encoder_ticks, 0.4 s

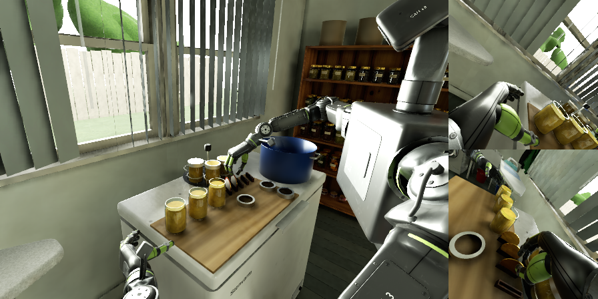R joints 83 88 -104 108 104 -26 -28, 438 -370 88, 14 9 -99, 82 55 16, 16, tips 15 32 124, 24 63 125, 6 64 125, -10 40 66, -21 39 59. L joints 38 29 -44 63 132 -38 -11, 590 82 70, -9 -97 -21, -100 9 -1, 90, tips 15 6 125, 21 -99 126, 4 -100 125, -12 -100 122, -27 -97 106. Torso joints 464. Base. Camera 309 562 527, 18 -92 -34, -98 -20 4
2993,3052,869,3277,3229,1747,1732,16,15,32,124,24,63,125,6,64,125,-10,40,66,-21,39,59,2479,2383,1547,2764,3552,1612,1925,90,15,6,125,21,-99,126,4,-100,125,-12,-100,122,-27,-97,106,464,0,0,2048

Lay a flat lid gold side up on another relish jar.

2976,3043,860,3270,3226,1774,1732,9,15,36,124,23,60,126,6,60,125,-10,40,65,-21,39,60,2478,2384,1547,2764,3552,1612,1925,91,15,6,125,21,-99,126,4,-100,125,-12,-100,122,-28,-100,105,464,0,0,2048
